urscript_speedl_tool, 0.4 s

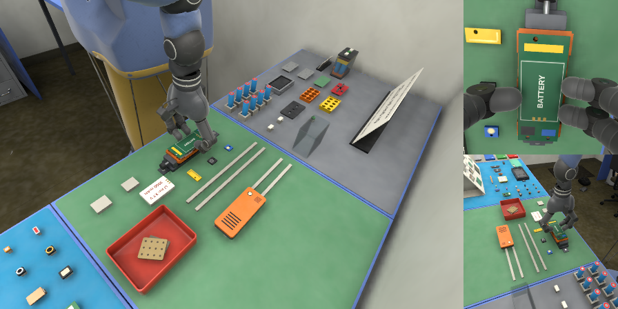R -73 482 470, -1 100 1, -76 -1 65, 36, tips 0 -30 159, 15 29 160, -15 29 160. Camera 1325, 6 75 66, 100 -8 0

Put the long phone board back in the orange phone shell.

speedl(in_tool([0.001, 0.002, 0.012, 0.00, 0.00, 0.00]), a=5)
rq_move(219)
set_thumb([0.000, 0.000, 0.000])
set_index([0.000, 0.000, 0.000])
set_middle([0.000, 0.000, 0.000])
